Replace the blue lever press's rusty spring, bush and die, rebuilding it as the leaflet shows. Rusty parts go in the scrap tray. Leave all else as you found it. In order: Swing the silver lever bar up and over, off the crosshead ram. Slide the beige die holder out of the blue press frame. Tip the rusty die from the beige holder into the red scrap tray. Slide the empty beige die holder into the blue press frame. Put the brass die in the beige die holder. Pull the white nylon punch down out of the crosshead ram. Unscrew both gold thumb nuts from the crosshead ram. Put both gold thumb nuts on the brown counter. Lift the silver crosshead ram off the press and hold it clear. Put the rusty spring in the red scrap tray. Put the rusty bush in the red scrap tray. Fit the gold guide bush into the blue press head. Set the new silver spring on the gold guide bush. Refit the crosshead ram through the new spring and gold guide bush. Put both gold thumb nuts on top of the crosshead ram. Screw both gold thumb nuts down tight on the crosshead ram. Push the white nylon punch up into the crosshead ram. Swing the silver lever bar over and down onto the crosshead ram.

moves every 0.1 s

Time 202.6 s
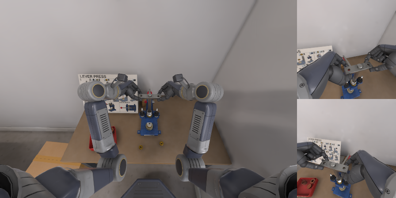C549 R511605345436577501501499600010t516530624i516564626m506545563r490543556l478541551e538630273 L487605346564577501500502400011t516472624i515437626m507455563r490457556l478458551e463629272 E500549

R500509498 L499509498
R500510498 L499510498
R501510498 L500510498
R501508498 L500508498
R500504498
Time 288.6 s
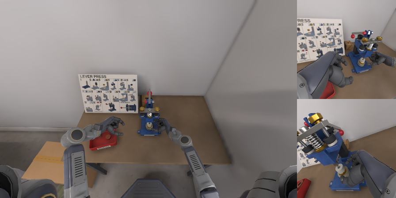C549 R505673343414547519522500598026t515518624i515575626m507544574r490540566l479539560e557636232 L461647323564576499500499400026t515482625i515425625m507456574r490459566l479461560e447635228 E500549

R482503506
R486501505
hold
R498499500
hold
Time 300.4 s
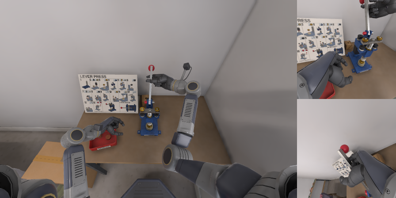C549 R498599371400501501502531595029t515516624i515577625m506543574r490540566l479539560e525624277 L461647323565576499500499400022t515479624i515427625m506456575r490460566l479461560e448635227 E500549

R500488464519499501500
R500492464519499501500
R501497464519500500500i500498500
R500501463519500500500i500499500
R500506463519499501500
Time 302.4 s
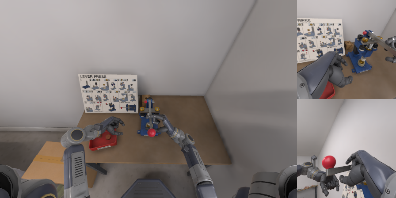C549 R497630323400499501501418558026t516519624i515577625m506543574r490540566l479539560e554637236 L461647323564576499500499400022t515479624i515427625m506456575r490460566l479461560e448635228 E500549

Rt499498500
R500499499500499500500
hold
Rt499499500
R502500499t500496500i500504500
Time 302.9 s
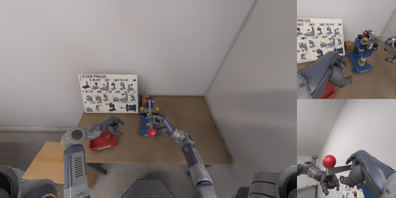C549 R497630323400500501501418557028t516517624i515577625m506543574r490540566l479539560e553637236 L461647323564576499500499400022t515479624i515427625m506456575r490460566l479461560e448635228 E500549

R510500499t500492500i500508500
R521500499t500493500
R533498498498501498500
R540496496495503495500i500501500e512498487
R540493494491504492500e522495479
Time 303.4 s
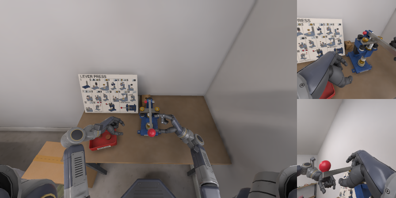C549 R510630322400504503499420560040t515509624i515584625m506543574r490540566l479539560e555636233 L461647323565576499500499400022t515479624i515427625m506456575r490460566l479461560e448635228 E500549

R536491493488505490500
R534490493487506489500
R533490493487506489500
R533489493487506489500
R532490494488506489500e520489482
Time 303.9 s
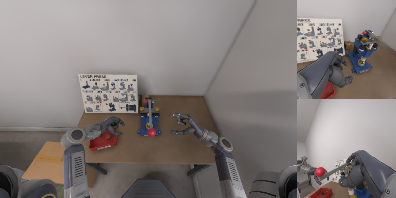C549 R529626320404526510491438578040t515509624i515585625m506543574r490540566l479539560e567632221 L461647323564576499500499400022t515479624i515427625m506456575r490460566l479461560e447635228 E500549

R526490494488506489500e522488484
R520490493488506489500
R515490493487506489500
R512490494487506489500
R510490494487506489500
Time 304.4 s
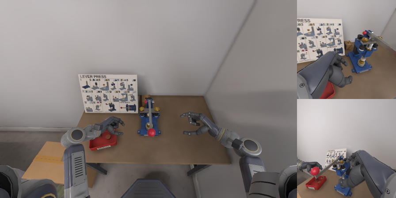C549 R541621317413548511490460591040t515509624i515585625m506543574r490540566l479539560e579624213 L461647323564576499500499400022t515479624i515427625m506456575r490460566l479461560e447635228 E500549

R508490494487506489500
R506490495488506489500
R505490495488506489500
R504490495487507489500e533478505
R503490495487506489500
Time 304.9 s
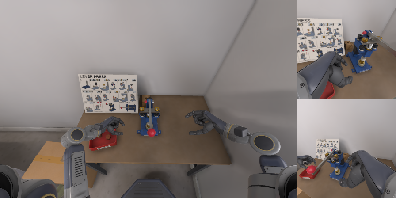C549 R545617314427568506495485599040t515509624i515585625m506543574r490540566l479539560e594614213 L461647323564576499500499400022t515479624i515427625m506456575r490460566l479461560e447635228 E500549

R502491495488505490500
R501493496490505492500e519490516
R501496497494503495500e507498511
Re502500504
hold
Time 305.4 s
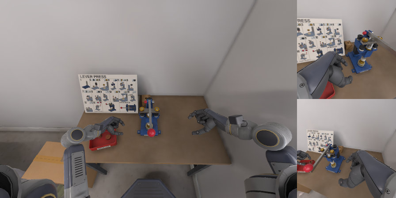C549 R546615313436577500501500600040t515509624i515585625m506543574r490540566l479539560e603609219 L460647323564576499500499400022t515479624i515427625m506456575r490460566l479461560e447635228 E500549

hold
hold
hold
hold
hold
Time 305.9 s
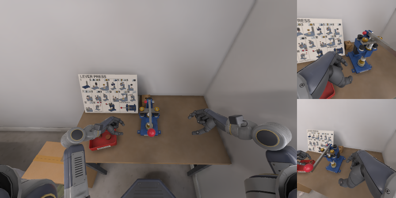C549 R546615313436577500501500600040t515509624i515585625m506543574r490540566l479539560e603609219 L460647323564576499500499400022t515479624i515427625m506456575r490460566l479461560e447635228 E500549

hold
hold
hold
hold
hold
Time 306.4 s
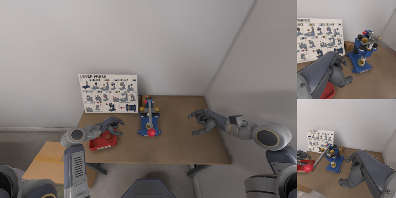C549 R546615313436577500501500600040t515509624i515585625m506543574r490540566l479539560e603609219 L460647323564576499500499400022t515479624i515427625m506456575r490460566l479461560e447635228 E500549

done
